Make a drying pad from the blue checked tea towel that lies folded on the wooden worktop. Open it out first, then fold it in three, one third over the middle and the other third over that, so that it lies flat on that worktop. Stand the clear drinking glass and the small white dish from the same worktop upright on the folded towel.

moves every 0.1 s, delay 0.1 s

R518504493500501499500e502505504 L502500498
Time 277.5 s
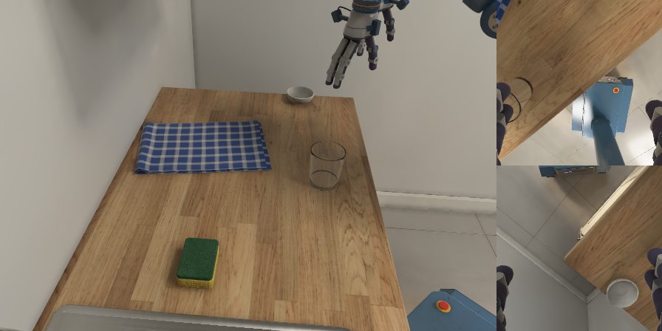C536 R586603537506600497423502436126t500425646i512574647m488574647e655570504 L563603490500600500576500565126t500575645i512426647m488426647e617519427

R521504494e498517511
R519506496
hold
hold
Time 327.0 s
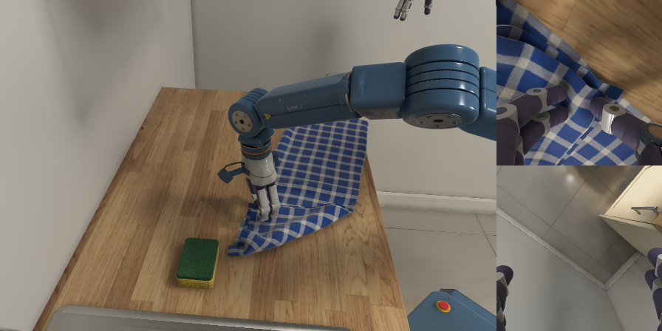C536 R631599595496600493421493439126t500425646i512574647m488574647e681569534 L508651422511599500463504593019t500518646i512481647m488483647e568560380

Lt500495500i500506500m500505500
Lt500495500i500506500m500505500
Lt500494500i500506500m500505500
Lt500494500i500507499m500505500
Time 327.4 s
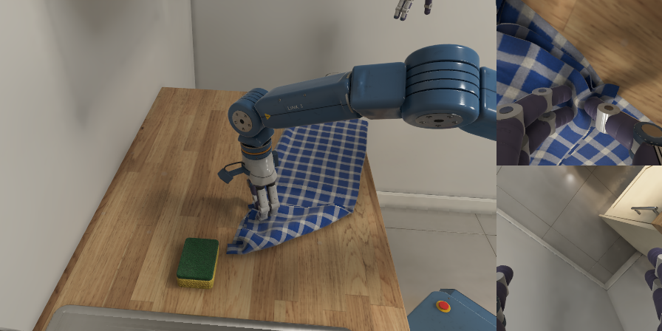C536 R632599595496600493421493439126t500425646i512574647m488574647e681569534 L508650422511599500463504593009t500513646i512485647m488488647e568560380

Lt500494500i500507499m500505500
Lt500494499i500507499m500505500
Lt500493499i500502499m500506499
Lt500498499m500507499
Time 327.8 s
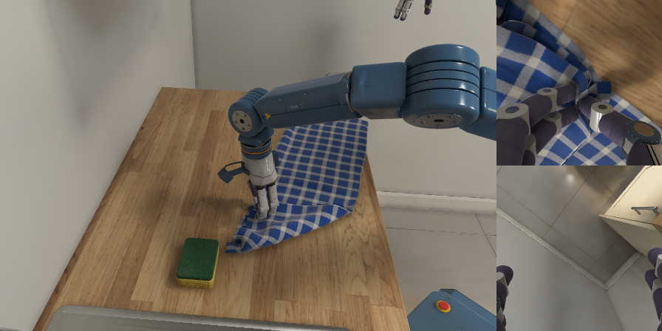C536 R632599595496600493421493439126t500425646i512574647m488574647e681569534 L508650422511599500463504593001t500508647i512488648m488493648e568560380

Lt500495498i500504499m500504499
Lt500491496i500508498m500507497
Lt500487494i500511496m500509495
Li500511496m500510495
Lt500487494
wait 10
L504497494
L505490492
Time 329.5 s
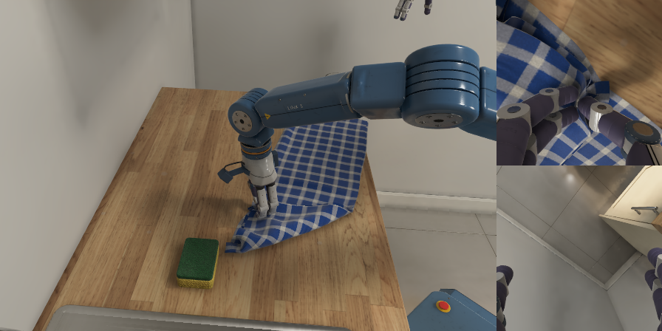C536 R632599595496600493421493439126t500425646i512574647m488574647e681569534 L508650422511599500463504593000t500508646i512491647m488493648e568560380

L507481490
L509475487
L511474485
L509483487
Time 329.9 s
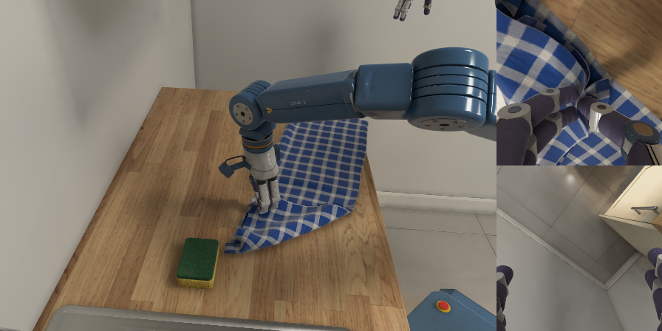C536 R631599595496600493421493439126t500425646i512574647m488574647e681569534 L509645420511599500463504593000t500508646i512492647m488493648e570559375

hold
hold
hold
hold
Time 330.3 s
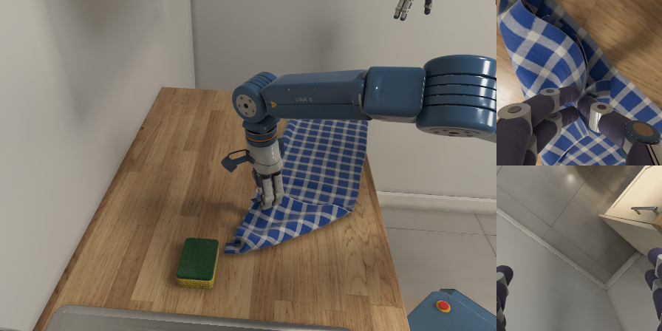C536 R631599595496600493421493439126t500425646i512574647m488574647e681569534 L510641418511599500463504593000t500508646i512492647m488493648e571559372

hold
L508491488498500497500
L511484481495500493500
L515480474493500489500
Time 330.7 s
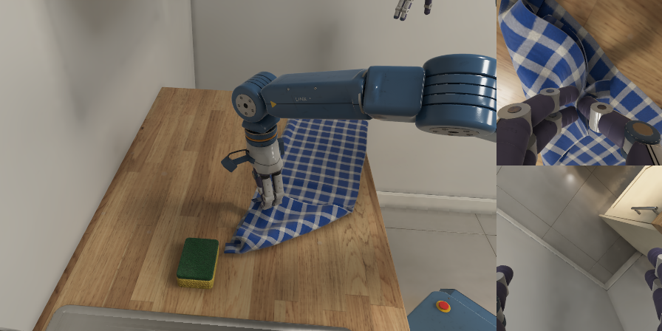C536 R631599595496600493421493439126t500425646i512574647m488574647e681569534 L511640418512599499464506593000t500508646i512492647m488493648e571559372

L518480470494500487500
L519482465495500485500
L521487461496499483500
L523494458496499483500
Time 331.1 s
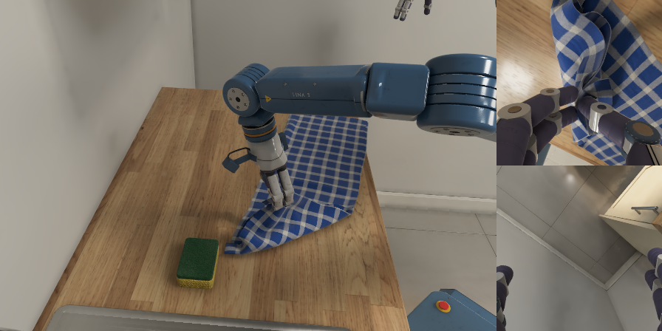C536 R631599595496600493421493439126t500425646i512574647m488574647e681569534 L516633408529595491466519592000t500508646i512492647m488493648e572559371

L524500457495499484500
L525509455492500485500
L526517455490501486500
L524525460492501488500
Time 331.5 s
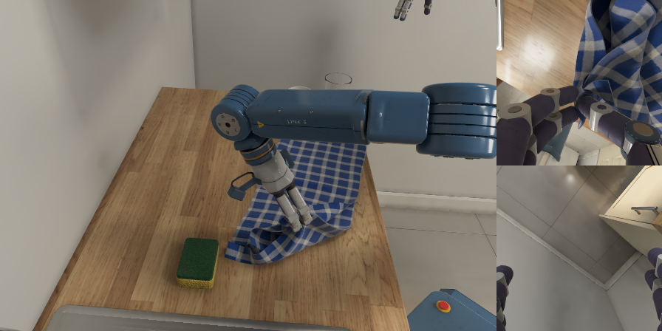C536 R631599595496600493421493439126t500425646i512574647m488574647e681569534 L524633392549586486471532590000t500508646i512492647m488493648e571566366

L521528466495500489500
L516524474499499491500
L513518481502498494500
L510508489502499497500
